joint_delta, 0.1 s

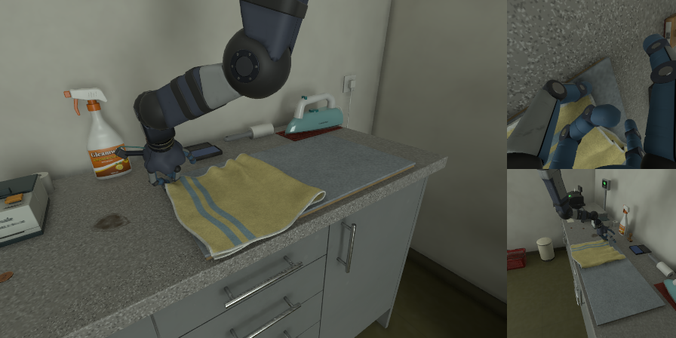R joints -55 10 69 37 -52 70, 353 268 943, 50 7 -86, 58 -76 28, 82, tips 0 -10 146, 86 0 147, 0 88 145, 21 0 94. Torso joints 641. Base. Camera -318 167 1267, 88 -18 -43, -22 -97 -5

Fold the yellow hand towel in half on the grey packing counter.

R489496541539470464502t500498501i500500500m500500501r500500501 B500500500
